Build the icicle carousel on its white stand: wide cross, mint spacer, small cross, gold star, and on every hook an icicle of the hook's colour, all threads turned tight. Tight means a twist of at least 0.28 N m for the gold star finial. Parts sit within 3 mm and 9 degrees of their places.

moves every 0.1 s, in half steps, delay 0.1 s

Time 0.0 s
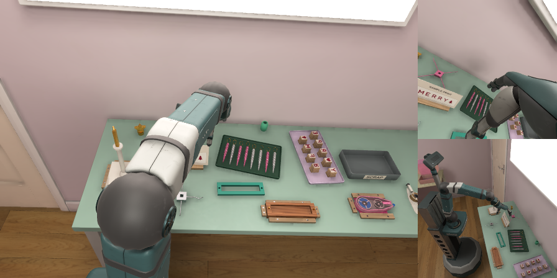C546 R519658415500600500531500595096t515488623i521606624m504606625e487588303

hold
Rm500498500
Ri498500500m500481499
Ri496500500m500456485
Ri495500500m501444462
Rm502458456
Ri498500500m502481468
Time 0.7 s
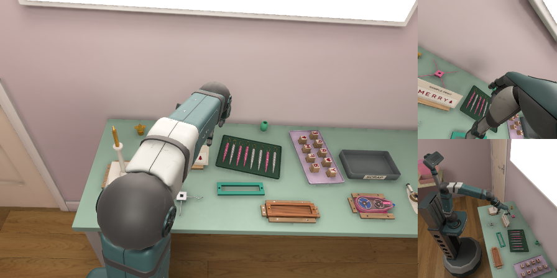C546 R519658415500600500531500595073t515488623i517605624m505548592e487588303

Rm501496486
Rm501499494
Rm500500495
B501500496
B505500484
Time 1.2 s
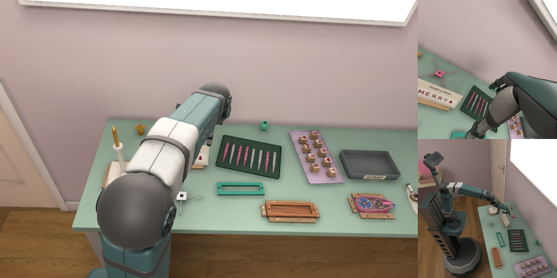C546 R519658415500600500532500595072t515488623i516605624m506544575e487588304

B509500468
R504502502 B513499454
B517499443
R502500500 B520499435
B521499430
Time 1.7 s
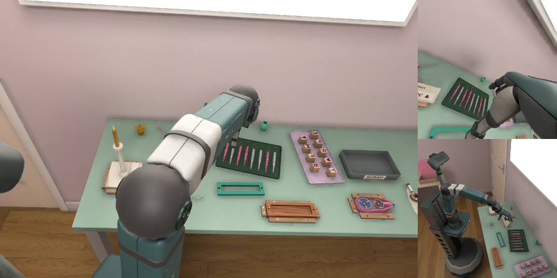C546 R546658412500600500548500588072t515488623i516605624m506544574e494588309

B520499429
B519499432
B518499439
B516499448
B512499461
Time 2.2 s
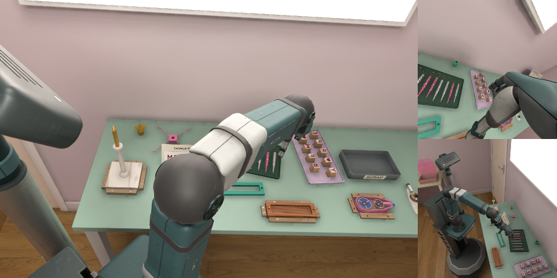C546 R581658402500600500568500574072t515488623i516605624m506544574e505588314

R498498498 B507500476
hold
R498500500
hold
R500500500
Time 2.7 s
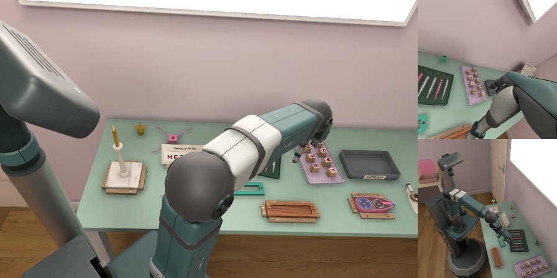C546 R586658399500600500571500571072t515488623i516605624m506544574e507588314

hold
hold
R483504512500496500500t500507502i499494502
R463510529500490500500t500512501i499489501
R443514547500484500500i500488501
R428518560500480500500t500511500i500489500
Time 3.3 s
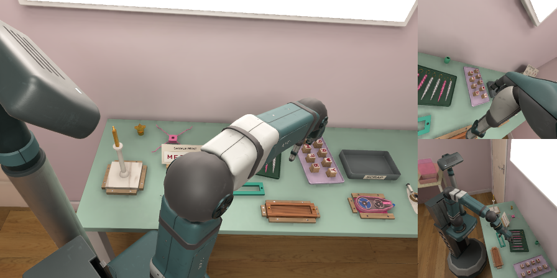C546 R581659403500600500567500574059t515496625i515596626m506544574e506588314

R420522565500478500500t500511500i500489500
R415522568500478502500t500512500i500488500
R411522570502478502500t500512500i500489500
R411522570502478500500t500504500i500496500
R409524570502478502500t501517498i502484498m500500498
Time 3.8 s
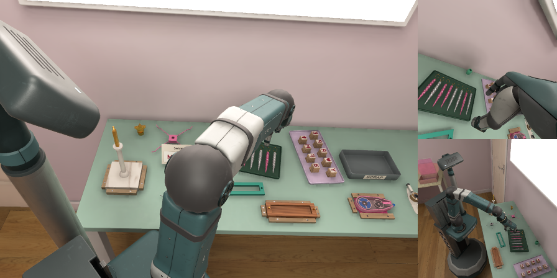C546 R559665420499600500550500586034t515513625i515580625m506544574e507589320

R411524570500478502500t500502500i500498500m500500501
R409526568500478502500t500501500i500498500m500500501
R409526568502480502500i499506501m500500501
R409526566502482502500
R410528564502482502500
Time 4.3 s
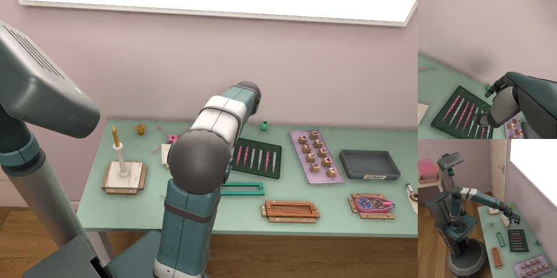C546 R537672438498600500532501595028t515517624i515576626m506544574e507591331

R408530562500482504500
R406530560500484504500
R405534553502484504500
R401536545502484502500
R400538535502484502500
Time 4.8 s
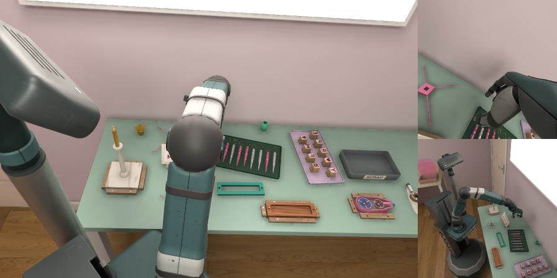C546 R512680453496600499517502599029t515516624i515577626m506544574e503596344

R399540527502484502500
R400548513502482502500
R405554503504484500500
R428562497504488500500
R454566496502492500500
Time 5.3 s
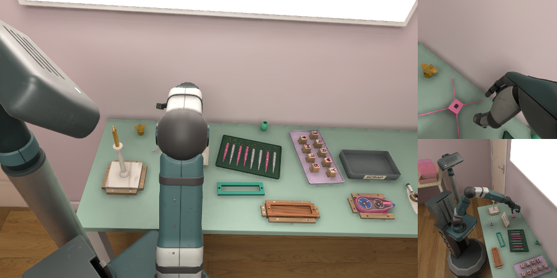C546 R487693458495600500501500600029t515516624i515577626m506544574e497600352

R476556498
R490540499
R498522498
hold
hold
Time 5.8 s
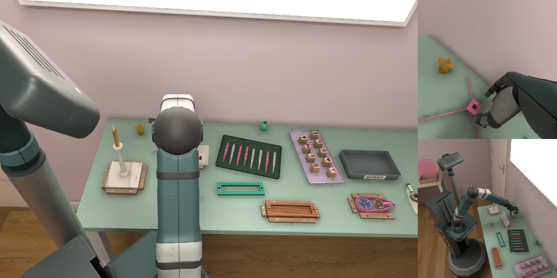C546 R483705457495600500498500600029t515516624i515577626m506544574e496603356

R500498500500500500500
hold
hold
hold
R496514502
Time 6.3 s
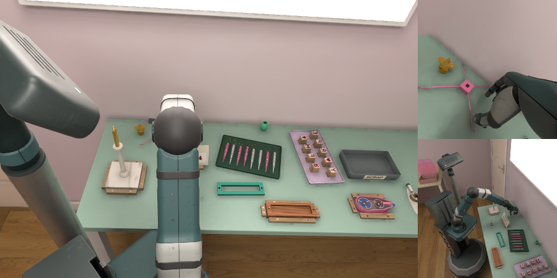C546 R483705457495600500498500600029t515516624i515577626m506544574e496603356

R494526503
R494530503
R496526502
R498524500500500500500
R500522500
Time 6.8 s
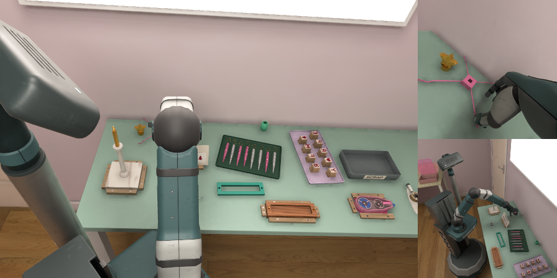C546 R482711458495600500498500600029t515516624i515577626m506544574e495606359

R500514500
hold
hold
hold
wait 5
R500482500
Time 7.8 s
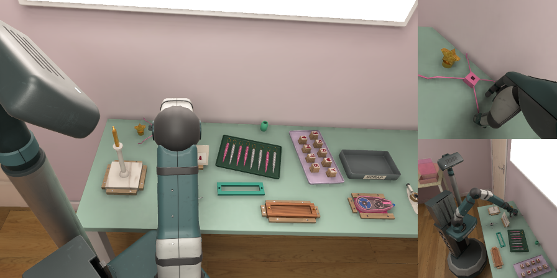C546 R482713458495600500498500600029t515516624i515577626m506544574e495607360

R498464502
R485452513500500502500
R468448523498500504500
R453440534499500506500
R444444537501502508500
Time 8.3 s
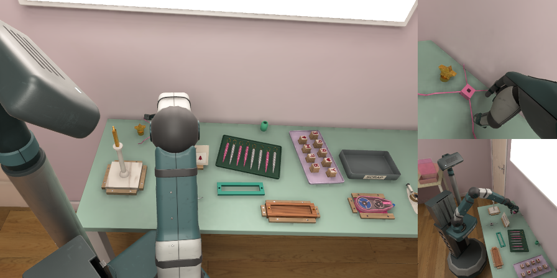C546 R476701463492600499498500600029t515516624i515577626m506544574e493605358

R453482530
R470524519500500504500
R485540509
R496534502
R500518498
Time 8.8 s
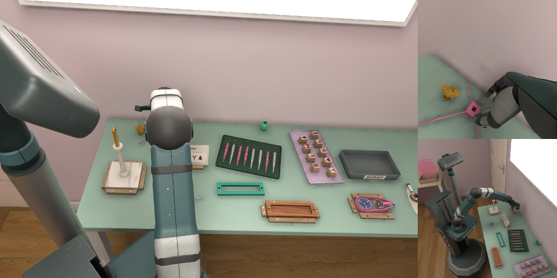C546 R468704467489599499499500600029t515516624i515577626m506544574e491609363

hold
hold
R500500500
hold
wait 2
R502514500
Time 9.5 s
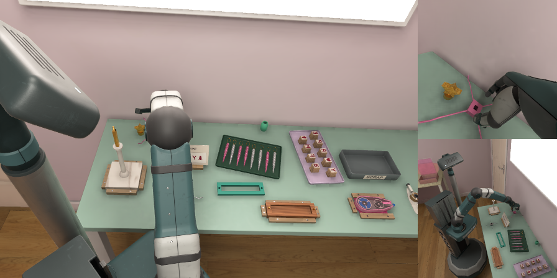C546 R468705467489599500499500600029t515516624i515577626m506544574e491609363

R502528500
R500530500
R500526498502498500500
R500524498
R500522500500500500500
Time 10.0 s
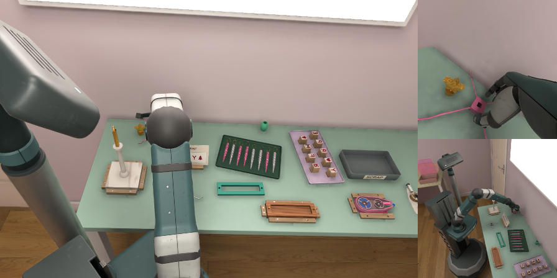C546 R468711467489599500498500600029t515516624i515577626m506544574e490612365

R500512500
R502504500
hold
R500500500
Rt500506500i500494500
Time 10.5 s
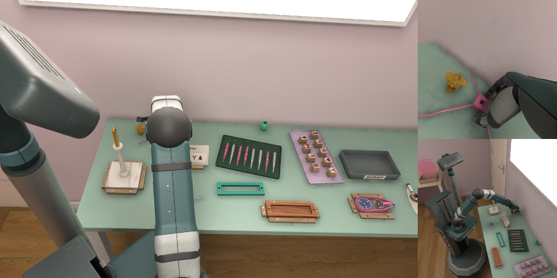C546 R469713467489599500498500600029t515516624i515577626m506544574e490612366

hold
Rt500506500i500494500
Rt500505500i500494500
Ri500494500
Rt500504500i500494500
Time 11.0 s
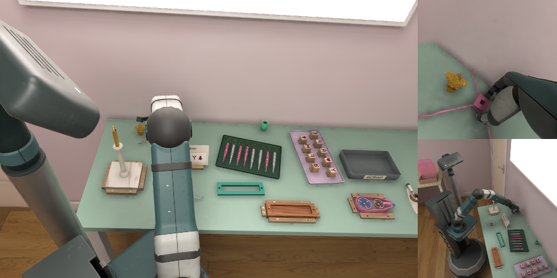C546 R468713467489599500498500600017t516524625i515569626m506544574e490612366

Rt500502499i500496499
Rt500508498i501491497m500500498
Rt501514497i502486496m500500497
Rt501516496i502485496m500500497
Rt501517496i502485496m500500497
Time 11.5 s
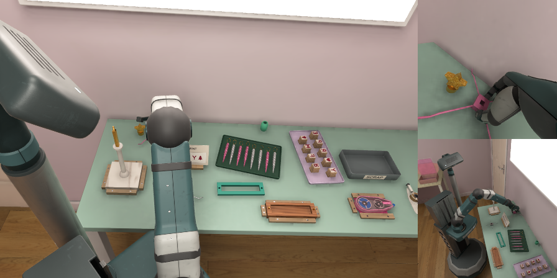C546 R468714467489599500498500600015t515525624i516566625m506544572e490612366

Rm500500497
Rm500500497
Rm500500497
hold
R500498500m500500497
R500486500
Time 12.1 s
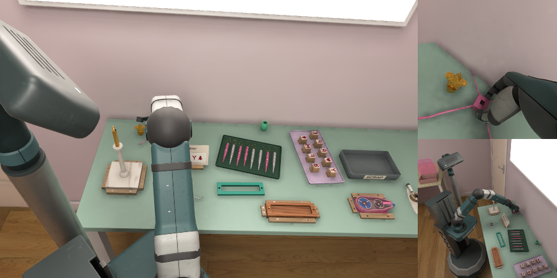C546 R468713467489599500498500600015t515525624i516567625m506544567e490612366

R500476500m500500497
R500470500
R500472500
R500482498t502516496m500501498
hold
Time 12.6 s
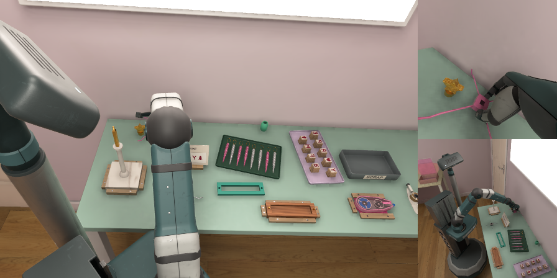C546 R468708467489599500498500600015t515525624i516567625m506544564e490610364

hold
hold
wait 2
Re500496504
R500500500
Re499492508
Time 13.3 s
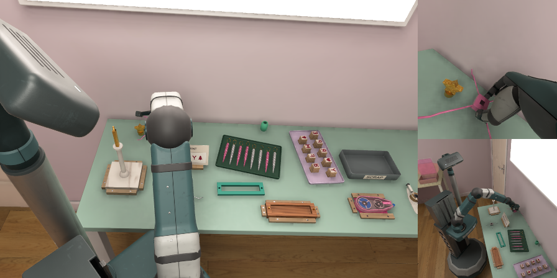C546 R468707467489599500498500600016t515525624i516567625m506545562e490609364

Re499488508
Re499486510
Re499486510
Re499484512
Re499482514
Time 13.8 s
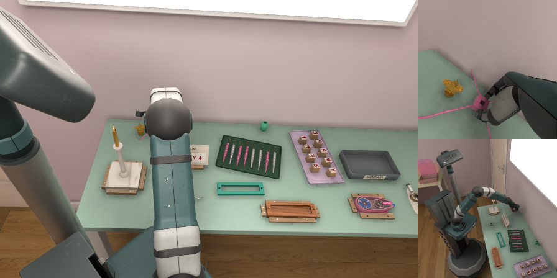C546 R468707467489599500498500600016t515525624i516567625m506545562e490606366

R500502500e499482514
Re499482514
Re499480516
Re499478516
Re498480518
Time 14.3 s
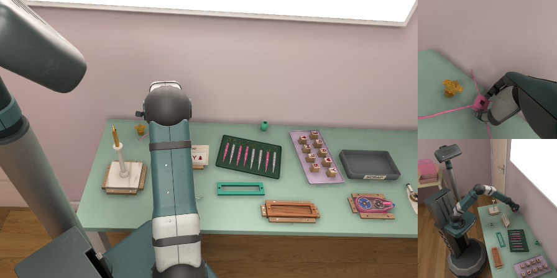C546 R468707467489599500498500600016t515525624i516567625m506545562e489600371

Re499480516
Re499480516
Re499480516
Re498482518
Re499482516
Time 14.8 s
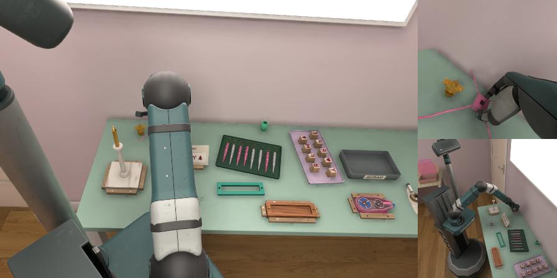C546 R468707467489599500498500600016t515525624i516567625m506545562e489595375

Re499484516
Re499484516
Re499484516
Re499484516
Re499484516
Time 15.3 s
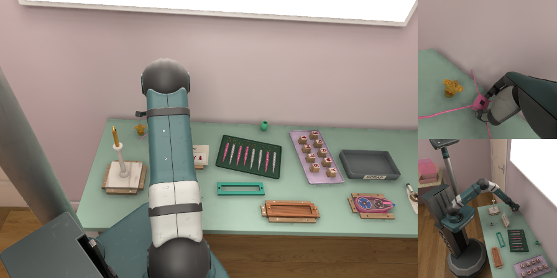C546 R468707467489599500498500600016t515525624i516567625m506545562e488591380

Re499486516
Re499486514
Re499486514
Re499488514
Re499488512
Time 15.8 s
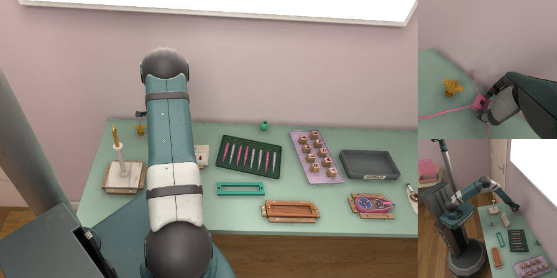C546 R468708467489599500498500600016t515525624i516567625m506545562e487587384

R502498500e499488512
Re499490512
Re499492510
R500498500e499494506
Re500494504
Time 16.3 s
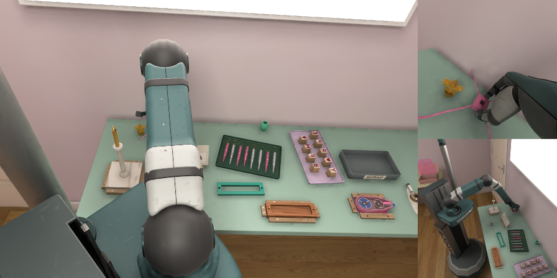C546 R468708467489599500498500600016t515525624i516567625m506545562e487585387

Re500494504
Re500494504
hold
Re500496502
R500498498
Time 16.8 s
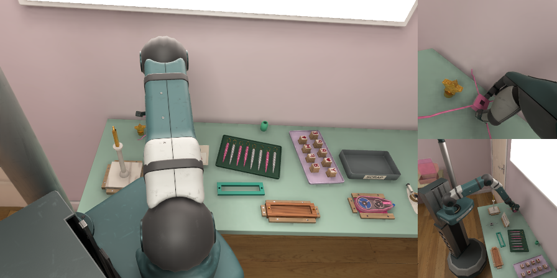C546 R468707467489599500498500600016t515525624i516567625m506545562e487584388

hold
hold
hold
R505478492
R508456483
R513434471500502500500
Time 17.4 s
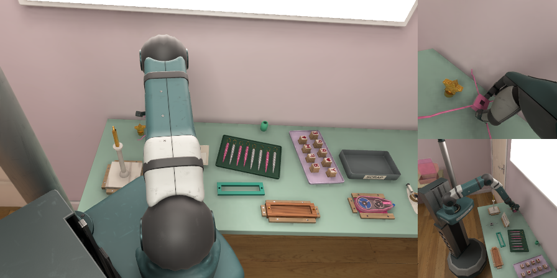C546 R469704466489599500498500600016t516525624i516567625m506545562e487579386

R517418463
R518408461500502500500
R518404459
R520404458498502500500
R520402458498502500500
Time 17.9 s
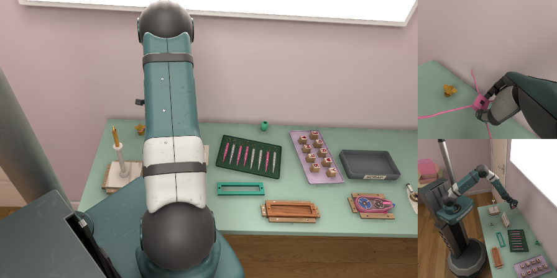C546 R474682456489599501500499600016t516525624i516567625m506545562e490556374

R520402458498502500500
R520404458498502500500
R520404458498502500500
R520402460500504500500
R518406461
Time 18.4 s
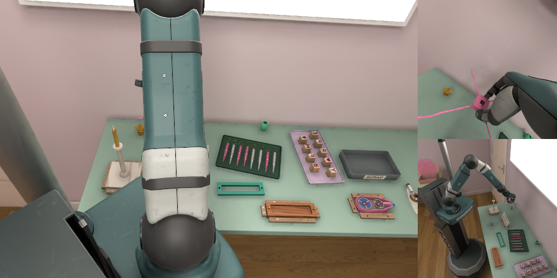C546 R479656445489599501503499600016t516525624i516567625m506545562e495537354

R517414463498502500500
R515432471498502500500
R510452481
R505476490t503516496
hold
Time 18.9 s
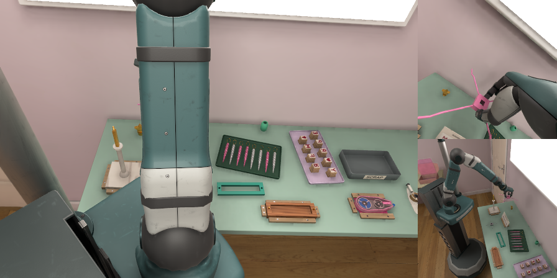C546 R483638437489599501505499600016t516525624i516567625m506545562e497529340

hold
R500498500
B499500500
B491500501
R500500500 B477500504
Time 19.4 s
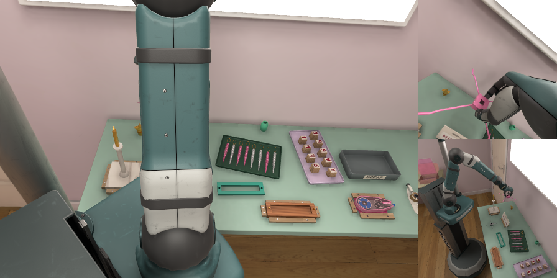C546 R483637437489599501505500600016t517525624i516567625m506545562e496529339

B463500507
B451499511
B445499512
B446499510
B452499507
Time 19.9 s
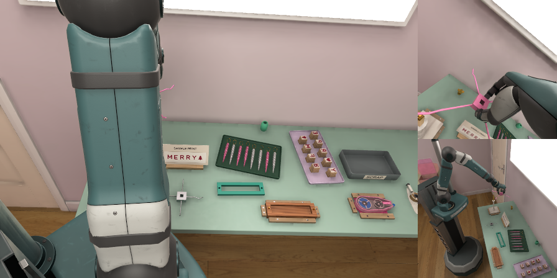C546 R462637420490599501502500600016t517525624i516567625m506545562e477529321

B462499506
Rt500516496 B476500503
hold
hold
hold
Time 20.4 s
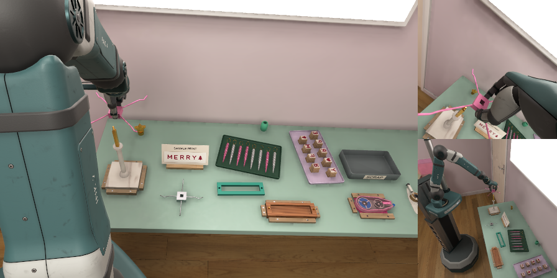C546 R450637409490599501500499600016t516525624i516567625m506545562e468529313

hold
hold
hold
hold
hold
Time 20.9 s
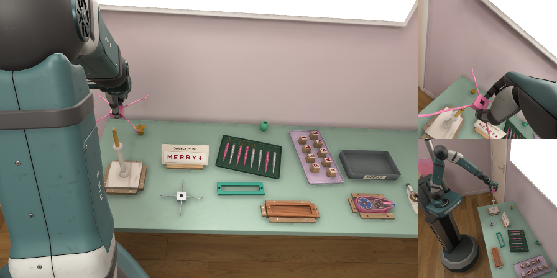C546 R451638410489599500501500600016t516525624i516567625m506545562e469529313

hold
R500518498
R498538496
R498542498
R500534500
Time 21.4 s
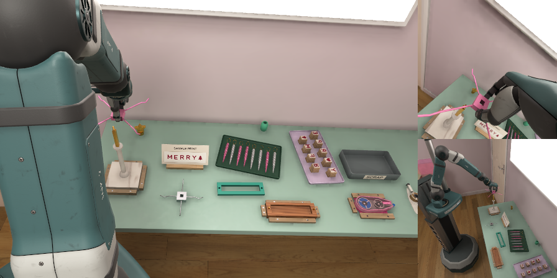C546 R450643409489599500501500600016t516525624i516567625m506545562e468531317

R500520498
hold
hold
hold
hold
R486502501500498500500
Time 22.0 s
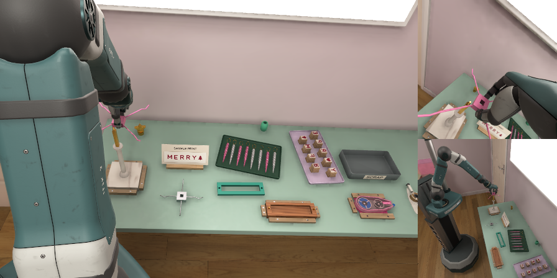C546 R450646409489599500501500600016t516525624i516567625m506545562e468532319

R472506501500494500500
R474512502500494500500
R484516502500496500500
R494518501
R498520500
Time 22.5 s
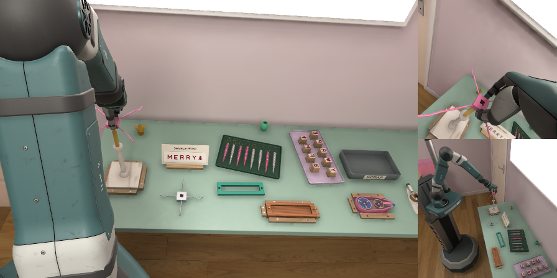C546 R446649409490599500497500600015t516525624i516567625m506545562e466534322

R500518498
R500518498
R500518500
R500518500
R500510500
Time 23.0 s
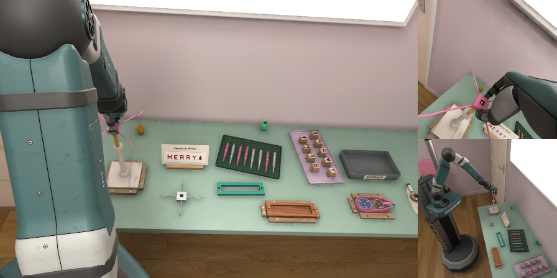C546 R445655409489599500497500600016t516525624i516567625m506545562e465536325

hold
hold
R500516500
R500534500
R500540500
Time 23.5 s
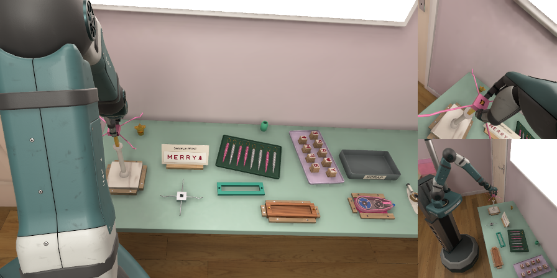C546 R445658409489599500497500600015t516525624i516567625m506545562e465538328

R500542498
R500542498
R500540500
R500530500
R502520500
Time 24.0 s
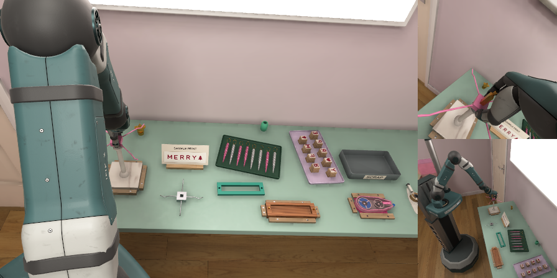C546 R445669409489599500497500600015t516525624i516567625m506545562e463543335

hold
R500502500
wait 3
Rt500508498i501492498
Rt500501500i500499500
Rt500498500i500502500
Rt500496500i500504500
Rt500491500i500510500m500499503
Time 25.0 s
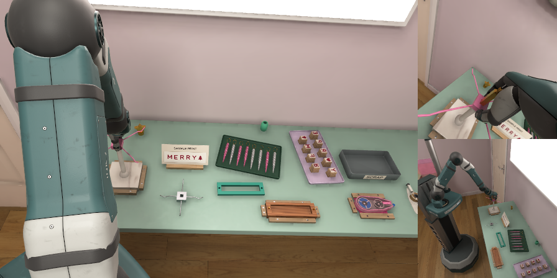C546 R445671409489599500497500600018t516523624i515569626m506545562e463544336

Rm500499507
Rt500495500i500506500m500499509
Rm500499507
Rm500500505
hold
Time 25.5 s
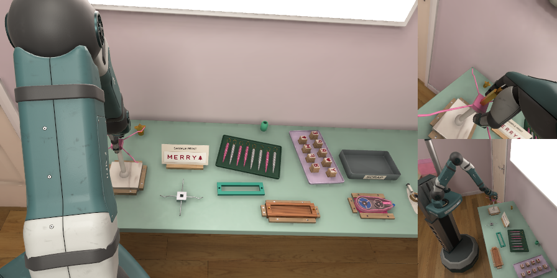C546 R445671409489599500497500600030t516516624i515578626m506543572e463544336

R500492498
R502480500m500500501
R508466505500502500500
R519458514500508502500
R538468528502516504500
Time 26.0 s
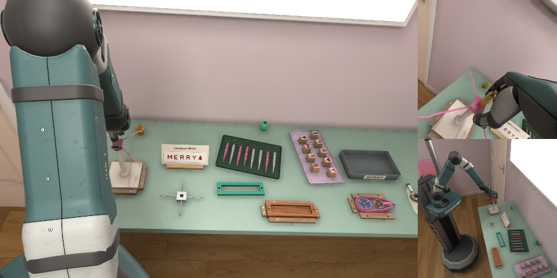C546 R446666410489599500498500600030t516515624i515578626m506543574e465541332

R562486546501522506500
R579504558501528508500
R585512562503528508500
R585520560503528508500
R583526560503526508500
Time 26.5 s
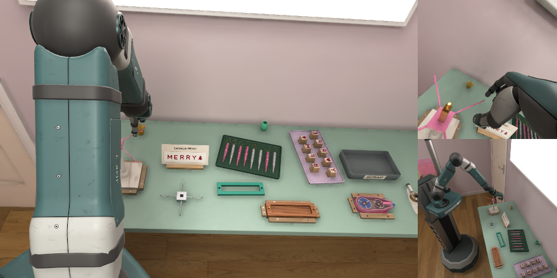C546 R464665424483598505521499598030t516515624i515578626m506543574e473546339

R579532560503524508500
R573536555503522506500
R562534546503520506500
R547526533502514504500
R530516519502508502500
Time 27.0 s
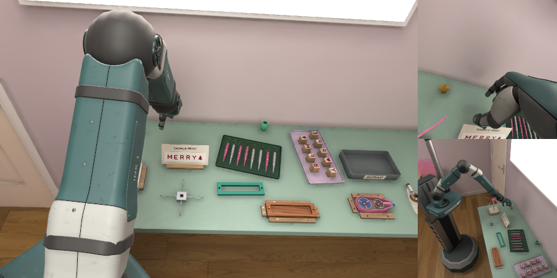C546 R482673439477597511541500591030t516516624i515578626m506543574e480557348

R513506507
hold
R502498500500500500500
hold
hold
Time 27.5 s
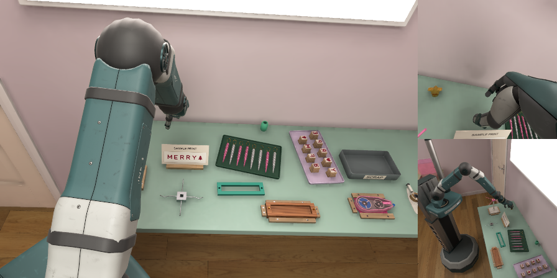C546 R484674440477597511543500590030t516516624i515578626m506543574e481558349

B504500497
B515500490
B530499478
R506504505 B544499467
R508504503 B552498461
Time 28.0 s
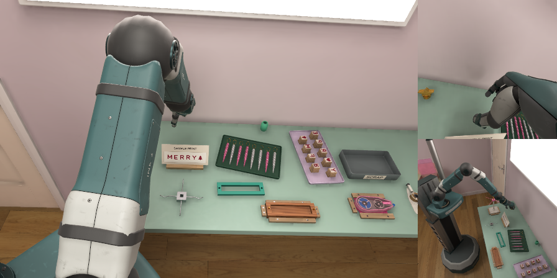C546 R497674445478597513547499589030t516515624i515578626m506543574e494558356

B555498460
B553498462
B545498469
B532499477
R494496497 B517499489
